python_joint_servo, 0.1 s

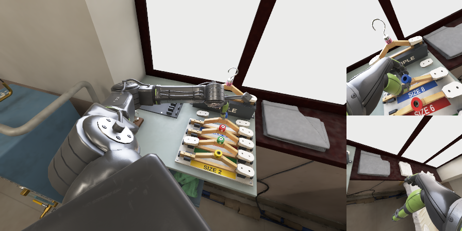R joints 94 27 -64 87 -120 96 -128, 579 -113 399, 0 0 -100, 100 0 0, 96, tips 15 -12 123, 21 106 124, 4 106 125, -13 107 122, -28 104 102. L joints 41 57 -50 106 32 -72 85, 536 314 123, 16 -21 -96, -81 -58 -1, 20, tips 15 -29 124, 24 -65 126, 6 -63 125, -10 -43 56, -22 -42 51. Torso joints 469. Base. Head 54 48. Camera 70 66 640, 39 54 -74, 81 -59 0
right.servo_j([1.641, 0.473, -1.125, 1.519, -2.089, 1.684, -2.241])
right.gripper.move(0.096)
right.move_thumb(0.015, -0.012, 0.123)
right.move_index(0.021, 0.106, 0.124)
right.move_middle(0.004, 0.106, 0.125)
right.move_ring(-0.013, 0.107, 0.122)
right.move_little(-0.028, 0.104, 0.102)
left.servo_j([0.716, 0.995, -0.869, 1.855, 0.551, -1.248, 1.480])
left.gripper.move(0.020)
left.move_thumb(0.015, -0.029, 0.124)
left.move_index(0.024, -0.065, 0.126)
left.move_middle(0.006, -0.063, 0.125)
left.move_ring(-0.010, -0.043, 0.056)
left.move_little(-0.022, -0.042, 0.051)
torso.move(0.469)
base.move(0.000, 0.000, 0.000)
head.move(0.944, 0.833)

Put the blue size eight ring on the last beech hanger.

left.servo_j([0.778, 0.932, -0.914, 1.817, 0.525, -1.375, 1.420])
left.gripper.move(0.005)
left.move_thumb(0.016, -0.036, 0.122)
left.move_index(0.023, -0.058, 0.123)
left.move_middle(0.006, -0.061, 0.124)
left.move_little(-0.021, -0.041, 0.051)
